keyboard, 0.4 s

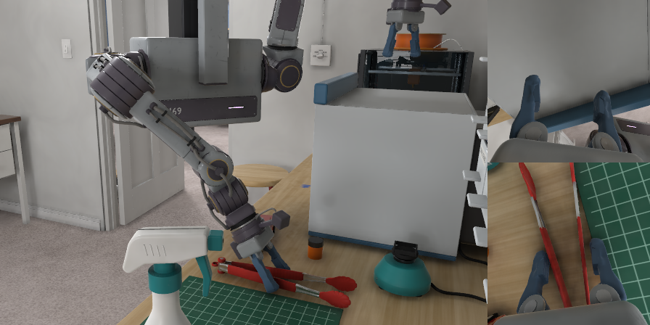R 68 431 760, 53 82 -23, -39 0 -92, 54. L 368 23 1071, 0 100 0, -89 0 -45, 72. Base. Camera 451, 0 26 96, 100 -1 0

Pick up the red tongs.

R> x19
